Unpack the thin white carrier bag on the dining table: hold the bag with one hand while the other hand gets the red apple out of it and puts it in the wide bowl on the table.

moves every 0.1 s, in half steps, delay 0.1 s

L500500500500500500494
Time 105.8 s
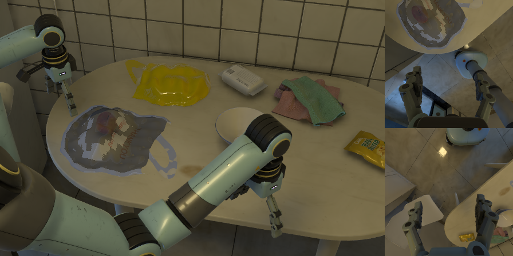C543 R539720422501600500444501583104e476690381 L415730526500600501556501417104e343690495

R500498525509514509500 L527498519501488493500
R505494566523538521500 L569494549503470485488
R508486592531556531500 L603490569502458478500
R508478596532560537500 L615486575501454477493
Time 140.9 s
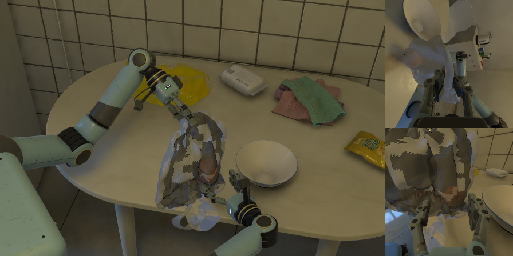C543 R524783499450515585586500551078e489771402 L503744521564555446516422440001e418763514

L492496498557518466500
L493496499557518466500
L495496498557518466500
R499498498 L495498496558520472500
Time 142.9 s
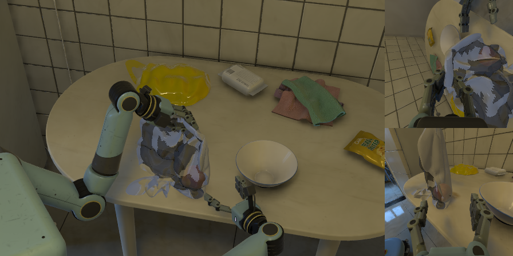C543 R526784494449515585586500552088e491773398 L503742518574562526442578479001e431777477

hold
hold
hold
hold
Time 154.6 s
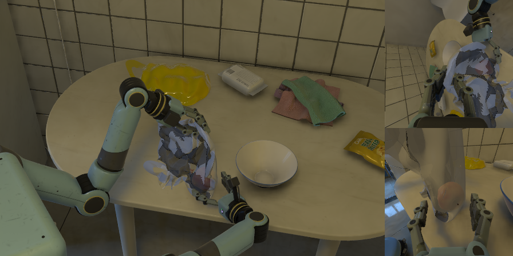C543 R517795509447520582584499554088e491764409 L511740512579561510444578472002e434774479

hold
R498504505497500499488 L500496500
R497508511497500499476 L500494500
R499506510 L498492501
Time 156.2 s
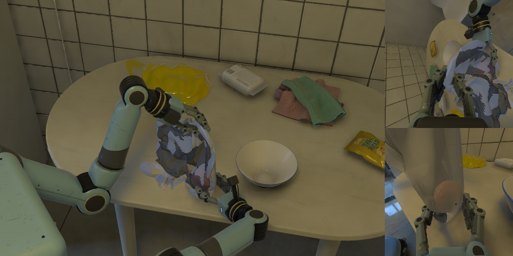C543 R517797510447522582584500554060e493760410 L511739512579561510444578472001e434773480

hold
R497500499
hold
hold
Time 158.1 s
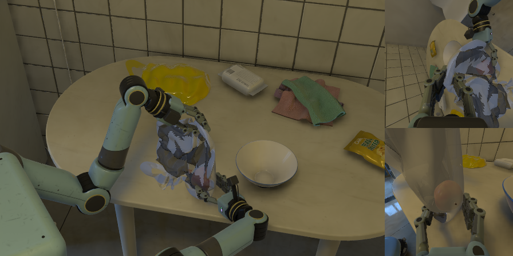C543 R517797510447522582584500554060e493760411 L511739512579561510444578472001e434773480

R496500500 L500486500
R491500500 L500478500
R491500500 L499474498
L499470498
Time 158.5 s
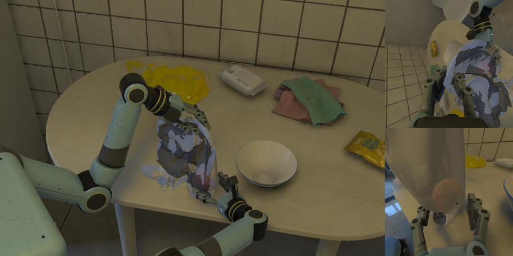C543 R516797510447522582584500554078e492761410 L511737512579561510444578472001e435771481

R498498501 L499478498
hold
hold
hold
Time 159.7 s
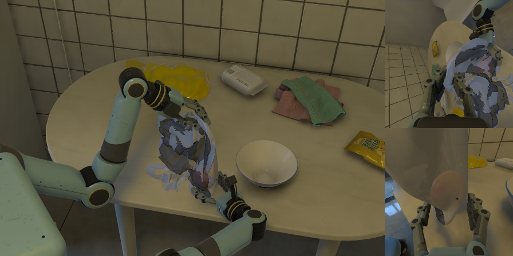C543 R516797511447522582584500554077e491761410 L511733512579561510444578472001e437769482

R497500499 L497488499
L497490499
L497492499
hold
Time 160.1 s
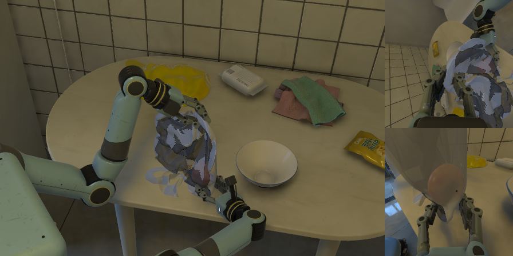C543 R516797511447522582584500554047e491762410 L511731512579561510444578472001e438767482

hold
R499498498500500500490
R499498498500500500490
R499498498500500500490
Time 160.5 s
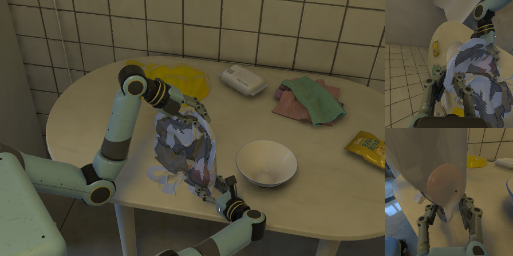C543 R516797511447522582584500554045e491762410 L511731512579561510444578472001e438767483

R497498499500500500490
hold
hold
hold
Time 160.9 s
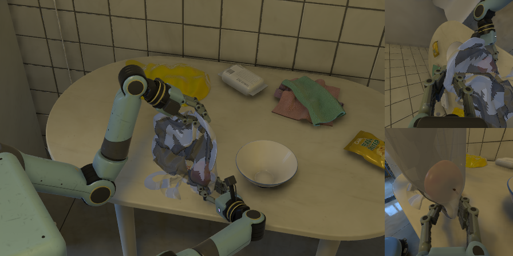C543 R515797510447522582584500554028e491763410 L511731512579561510444578472001e438767483

R500498500500500500490
R500498500500500500490
R499498498500500500490
R499498498502500499495
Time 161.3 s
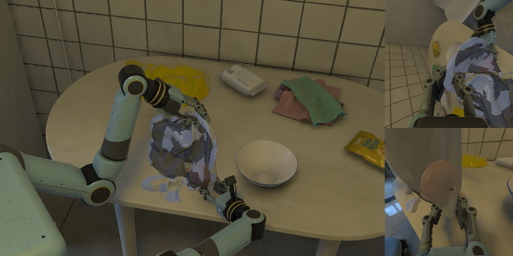C543 R515797510447522582584500554019e491762410 L511731512579561510444578472001e438767483

hold
hold
hold
R499498498500500500492
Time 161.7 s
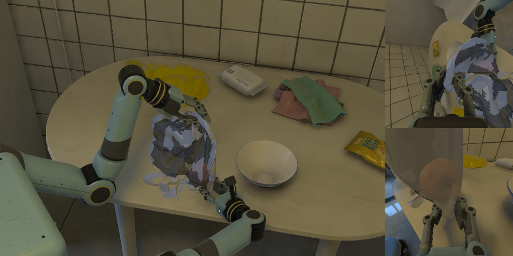C543 R515797510447522582584500554015e490763410 L511731512579561510444578472001e438767483

R499498498500500500492
R497500499500500500493
hold
hold
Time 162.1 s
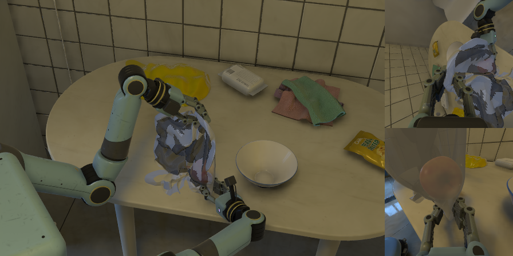C543 R515797510447522582584500554008e490763410 L511731512579561510444578472001e438767483

hold
R499498498
hold
hold
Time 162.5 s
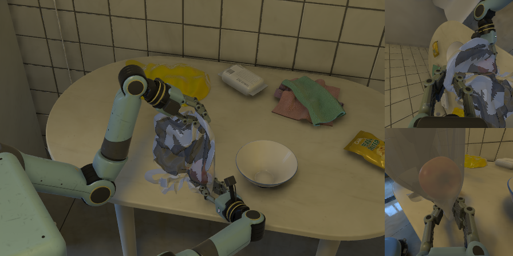C543 R515797510447522582584500554008e490763410 L511731512579561510444578472001e438767483

R500498500
hold
hold
hold
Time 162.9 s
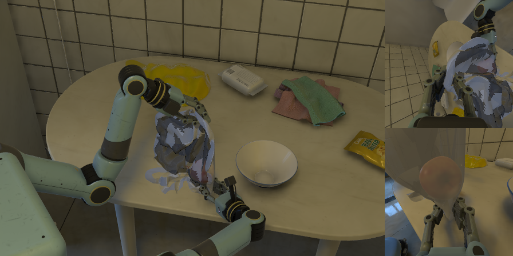C543 R515797510447522582584500554008e490763410 L511731512579561510444578472001e438767483

hold
hold
hold
hold
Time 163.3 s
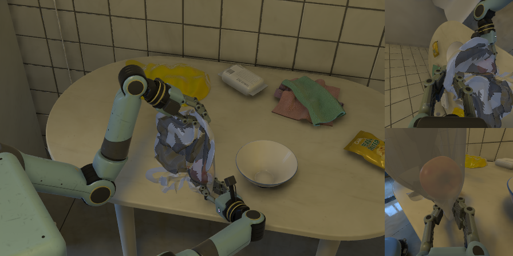C543 R515797510447522582584500554008e490763410 L511731512579561510444578472001e438767483

hold
hold
hold
hold
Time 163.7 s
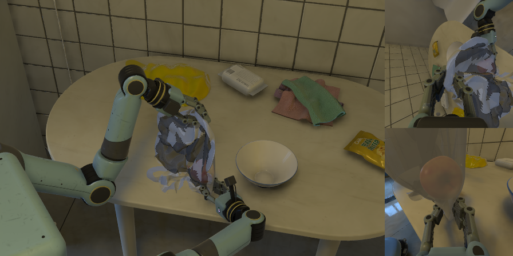C543 R515797510447522582584500554008e490763410 L511731512579561510444578472001e438767483

hold
hold
hold
hold
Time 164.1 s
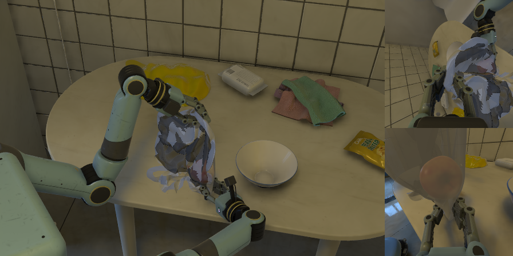C543 R515797510447522582584500554008e490763410 L511731512579561510444578472001e438767483

hold
hold
hold
hold
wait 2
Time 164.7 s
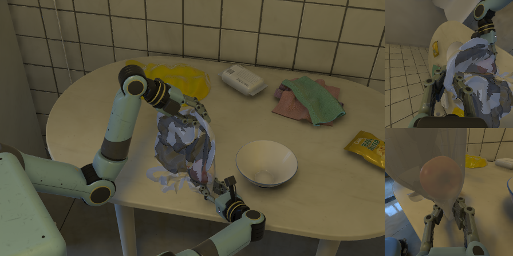C543 R515797510447522582584500554008e490763410 L511731512579561510444578472001e438767483

hold
hold
hold
hold
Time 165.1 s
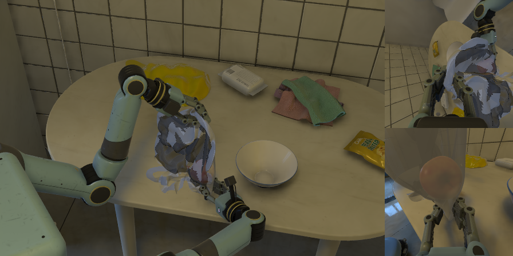C543 R515797510447522582584500554008e490763410 L511731512579561510444578472001e438767483

hold
hold
hold
hold
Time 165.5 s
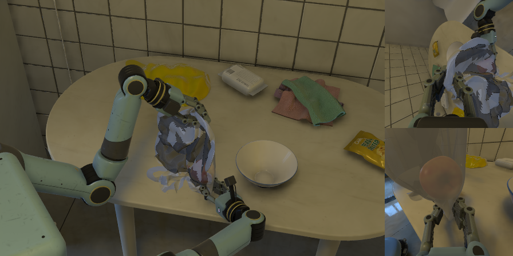C543 R515797510447522582584500554008e490763410 L511731512579561510444578472001e438767483

hold
hold
hold
hold
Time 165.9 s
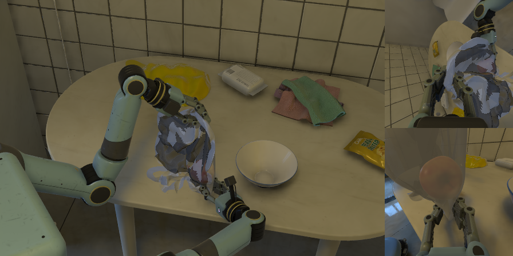C543 R515797510447522582584500554008e490763410 L511731512579561510444578472001e438767483

hold
hold
hold
hold
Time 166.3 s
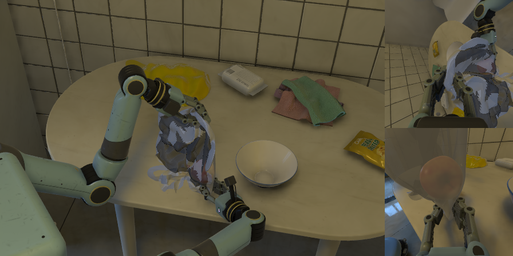C543 R515797510447522582584500554008e490763410 L511731512579561510444578472001e438767483

hold
hold
hold
hold
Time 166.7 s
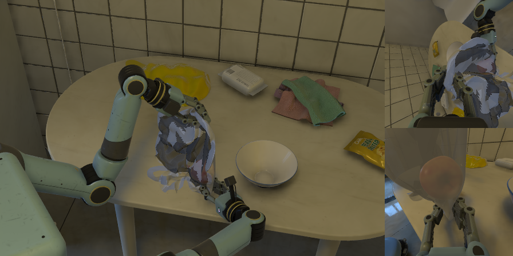C543 R515797510447522582584500554008e490763410 L511731512579561510444578472001e438767483

hold
hold
hold
hold
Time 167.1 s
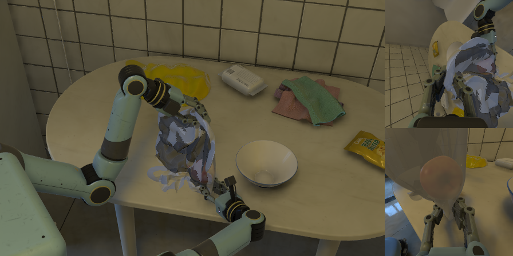C543 R515797510447522582584500554008e490763410 L511731512579561510444578472001e438767483

hold
hold
R506498490 L498510501
R512496480 L498522501
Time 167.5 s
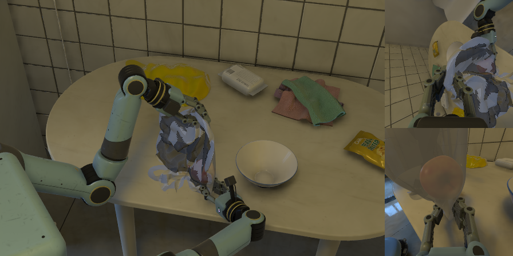C543 R515797510447522582584500554008e490763410 L511731512579561510444578472001e438767483

R516496475 L497530502
R514494476 L497532502
R513492479 L497532502
R513490482 L497530502
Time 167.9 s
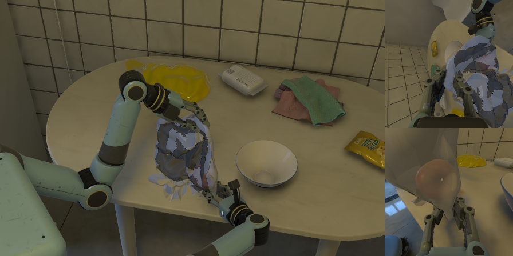C543 R518797506447522582584500554007e490766407 L511736513579561510444578472001e435771481

R509486483 L497530502
R508482486 L497528502
R506476490 L498518501
R504470491
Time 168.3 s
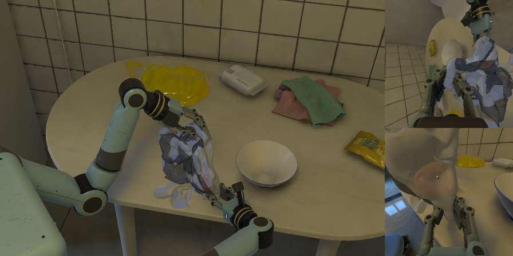C543 R520794503447522582584500554007e491768405 L510743513579561510444578472001e431775480

R502466492
R505462493500498500495
R504456495
R504452495
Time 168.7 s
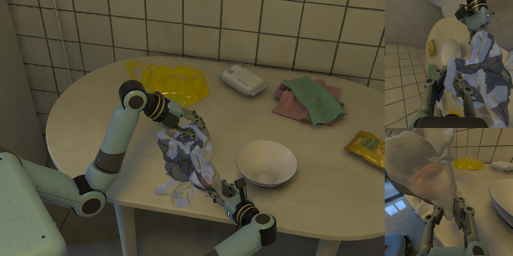C543 R521788501447523582584500554006e490769404 L510744513579561510444578472001e431776480

R502452495501500502500
R502456495
R500472496
R501486497
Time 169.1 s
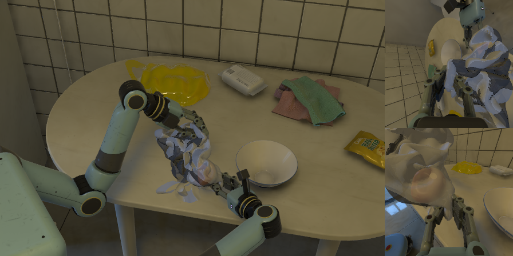C543 R522779500447523582584500555002e490769403 L510744513579561510444578472001e431776480

hold
hold
hold
hold
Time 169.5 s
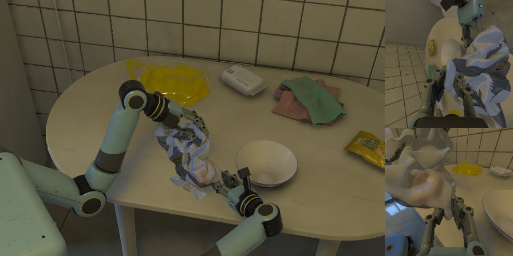C543 R522777500447523582584500555002e490769403 L510744513579561510444578472001e431776480

hold
hold
hold
R496502514 L492500523494500494500
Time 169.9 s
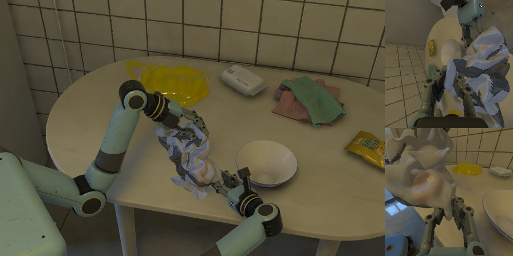C543 R522778500447522582584500555002e490769403 L510744513579561510444578472001e431776480

R494506526 L487502546488500491500
R493510536 L483504560484500488500
R494510533 L482502558484500488500
R494508531 L480502555484500488500
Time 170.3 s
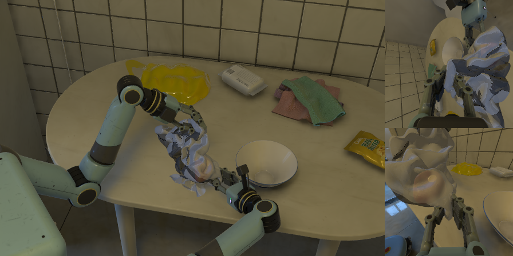C543 R521779505446522581584500555002e491766406 L509744521582557506447578466001e424777491

R493508529 L479504553484500488500
R495506519 L476506552484500488500
L476504548483500486500
R501498497 L473504545483500486500
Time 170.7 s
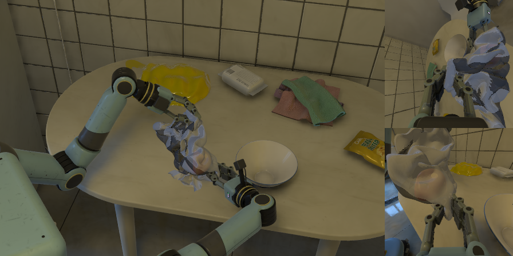C543 R520781510447522582584500555003e492761410 L505745531586551499453577458001e411777505

L472506543483498486500
L472506543483498486500
L472506543484498488500
L473504545484498488500
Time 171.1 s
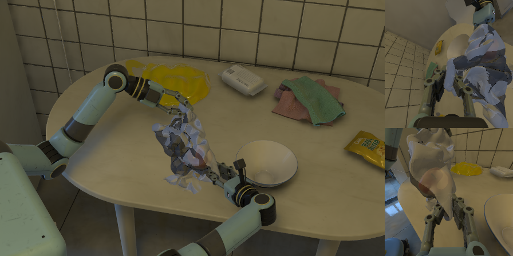C543 R520781510447522582584500555003e492761410 L500747540590543493460575448001e397776514

L473504545483498486500
L471504546483498486500
L469502547484498488500
L468500550484498488500
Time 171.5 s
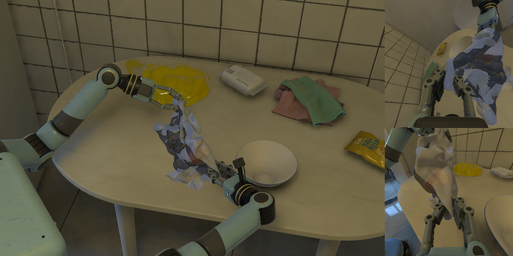C543 R520780511447522582584500555003e492761411 L495749548593534487466571438002e386774519

L470498549486496487500
L478496538492494491500
hold
hold
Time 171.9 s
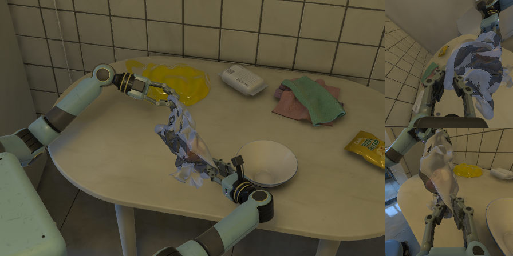C543 R519779513447522582584500555003e491760411 L491750555595526483470566431002e379772522

hold
L490490515
hold
hold
